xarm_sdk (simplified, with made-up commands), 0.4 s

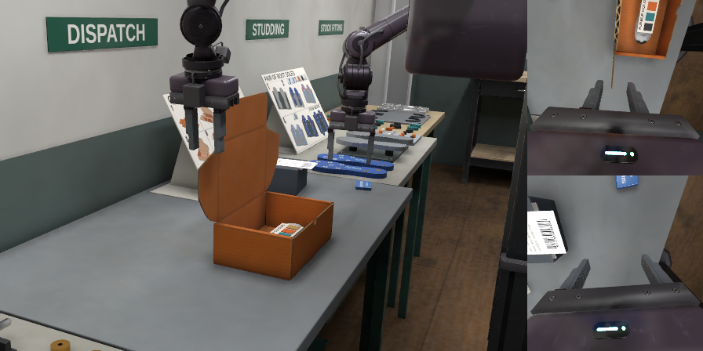R 339 -408 121, 0 0 -100, -99 -16 0, 88. L 449 164 248, 0 -11 -99, -100 0 0, 40. Base. Camera -47 1068 477, 38 -89 -27, -92 -40 4
right.set_servo_cartesian([339.0, -408.2, 121.0, -179.9, 0.0, -80.5])
right.set_gripper_position(680)
left.set_servo_cartesian([449.0, 163.7, 247.6, 179.9, -6.2, -90.2])
left.set_gripper_position(310)
base.move(0.0, 0.0, 0.0)

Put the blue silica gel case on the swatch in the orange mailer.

right.set_servo_cartesian([331.6, -520.5, 118.8, -180.0, 0.3, -77.7])
left.set_servo_cartesian([449.1, 163.9, 247.5, 179.9, -6.2, -90.2])
base.move(0.1, -0.1, 0.0)
